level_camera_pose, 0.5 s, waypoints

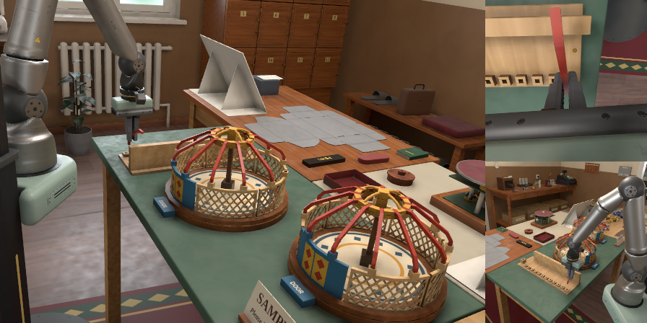R -282 527 1345, 0 100 0, -84 1 -54, 6. Base. Camera 596, 4 39 92, 100 -10 0
R429632586500600500416501446006 B500500500

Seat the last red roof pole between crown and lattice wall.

R453610574500600500488500401000
